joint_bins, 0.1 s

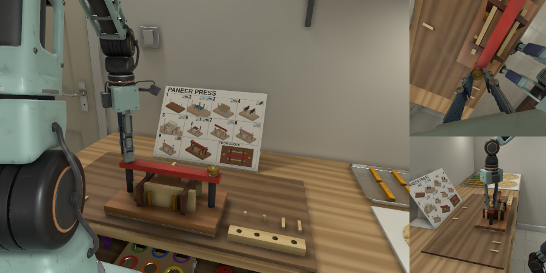R joints -18 14 -2 114 0 52 63, 430 113 167, 0 0 -100, -73 -68 1, 29. Torso joints 360. Base. Camera -159 -254 466, 91 23 -35, 26 -97 3

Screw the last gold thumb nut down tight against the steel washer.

123 128 122 128 131 128 167 47 128 128 128 128
